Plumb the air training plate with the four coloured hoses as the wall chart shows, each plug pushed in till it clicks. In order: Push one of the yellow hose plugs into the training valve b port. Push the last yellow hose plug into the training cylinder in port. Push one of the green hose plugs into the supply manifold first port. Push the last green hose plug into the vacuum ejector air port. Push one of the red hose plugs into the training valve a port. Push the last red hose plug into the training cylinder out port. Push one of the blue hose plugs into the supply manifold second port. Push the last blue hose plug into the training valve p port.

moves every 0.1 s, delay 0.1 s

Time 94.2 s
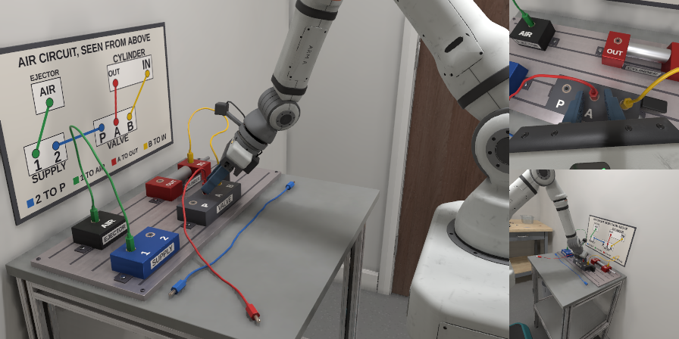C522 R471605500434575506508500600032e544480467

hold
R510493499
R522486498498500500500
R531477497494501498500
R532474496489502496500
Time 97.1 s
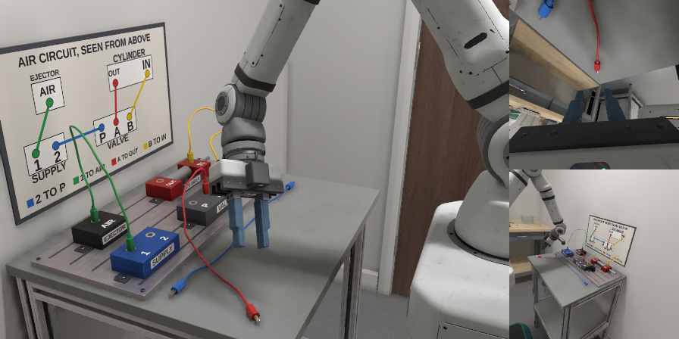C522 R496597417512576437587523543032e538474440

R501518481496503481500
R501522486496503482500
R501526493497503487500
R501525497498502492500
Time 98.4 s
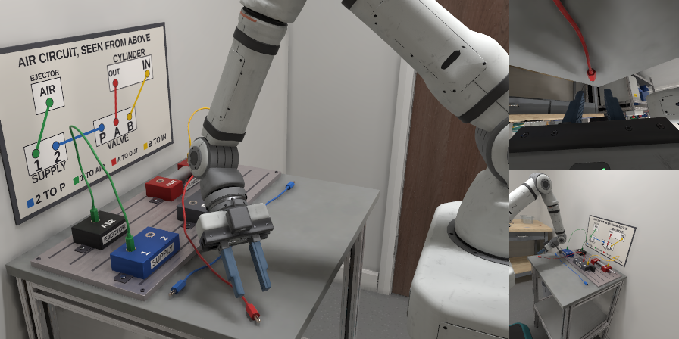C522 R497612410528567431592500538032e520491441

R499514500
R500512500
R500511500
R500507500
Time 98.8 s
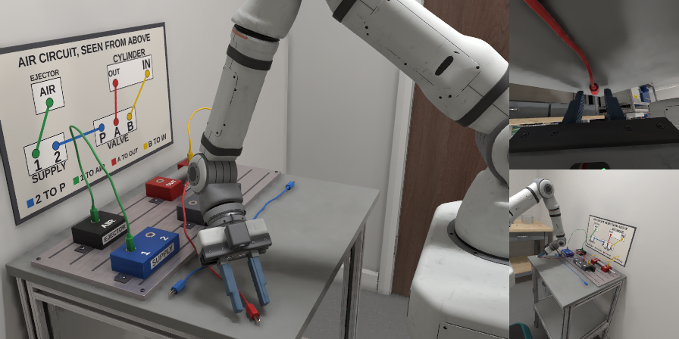C522 R496618410528567431592500538032e517495442

hold
hold
R500501500500499500468
hold
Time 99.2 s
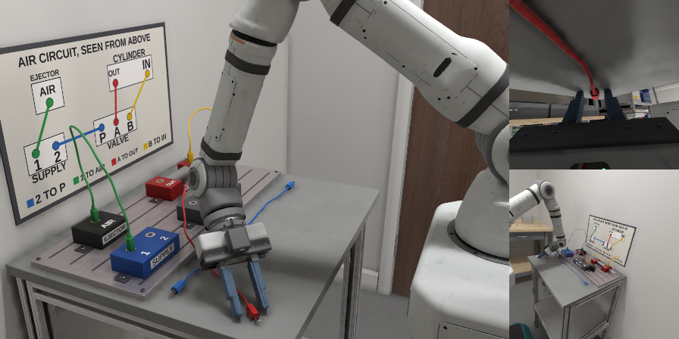C522 R496619410528567431592501538032e517495442

R500501500501500500500
hold
hold
hold
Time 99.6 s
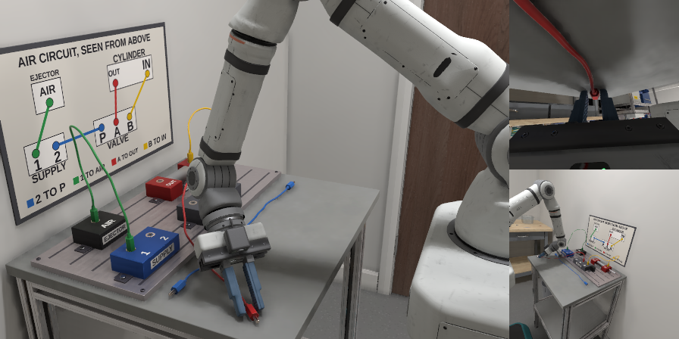C522 R496619410528567431592501538015e517495442

hold
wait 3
R500487502
R498472505503500500500
R495459509508501502500
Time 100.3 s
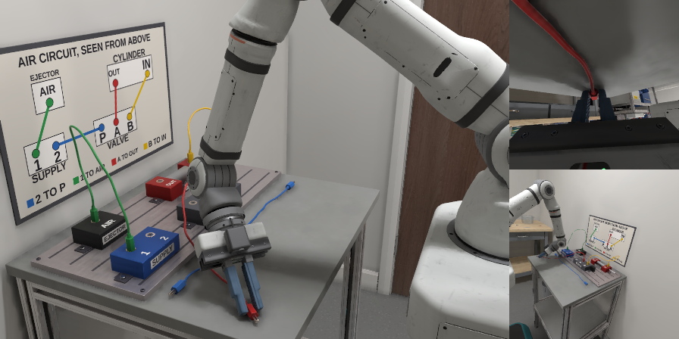C522 R496616410528567432592500538014e520491441

R492455511514502503500
R488458517517502504500
R485464522518502504500
R481473529519503504500
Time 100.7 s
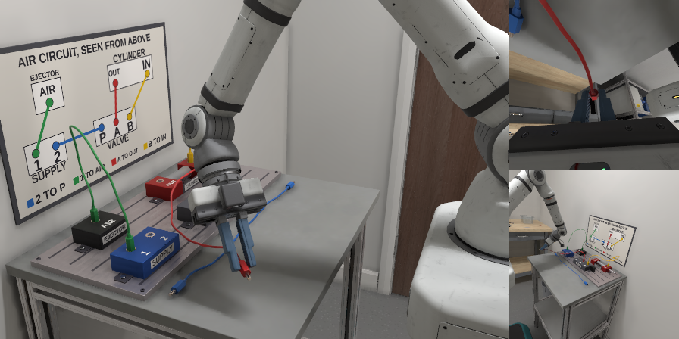C522 R492598416523581446593497536014e535475436

R478480534519503505500
R473488539519503505500
R471494544519502505500
R469498546519502505500
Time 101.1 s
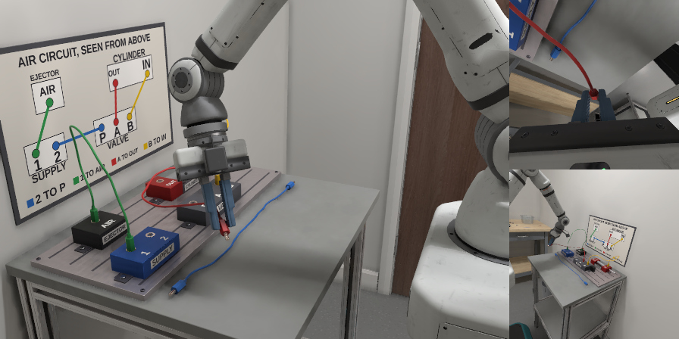C522 R482590431515594469595495530014e540472436

R468498547519503505500
R468498547520503505500
R468499548520503504500
R468499547520503505500
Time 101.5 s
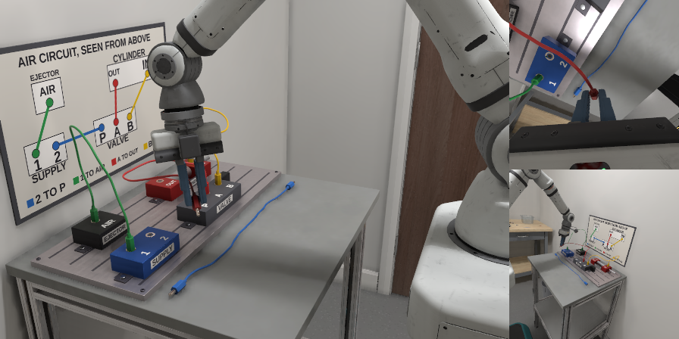C522 R469589451508600495597494524014e536475438

R469499547519502505500
R470498547519502505500
R470500548520503505500
R473502548520503505500
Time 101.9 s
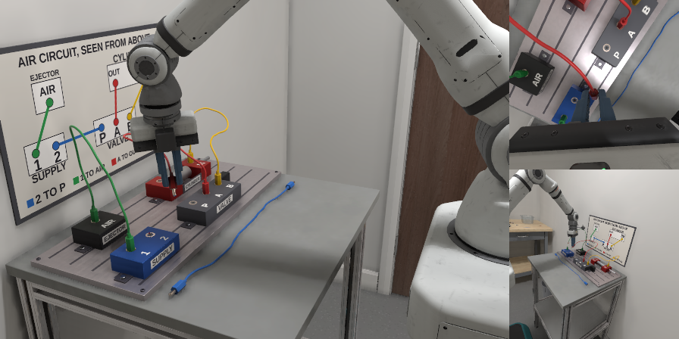C522 R456588470501598521598495519014e530480440

R476504548519502505500
R482506546518502504500
R486508543516502504500
R490510540515502504500
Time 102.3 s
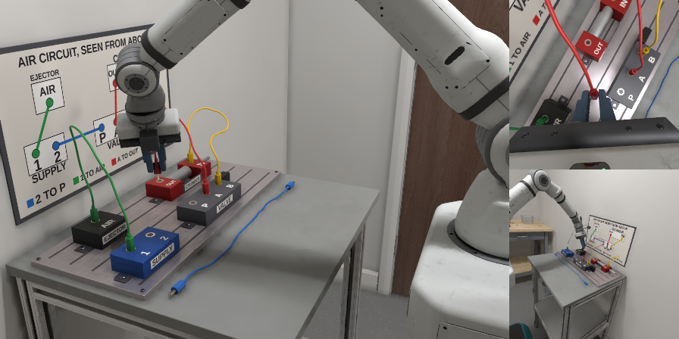C522 R447589490497589546599497513014e523487443

R492511539515502504500
R495513539514502503500
R496514538512502502500
R498513534508501501500
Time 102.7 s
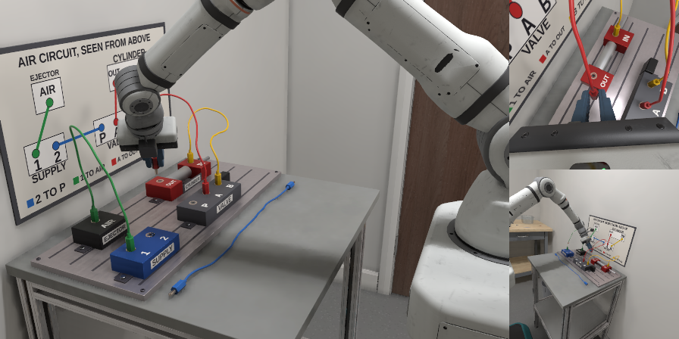C522 R443594506494578562600499510014e518495448

R499511528504500501500
R500506517
R500502506501500500500
hold
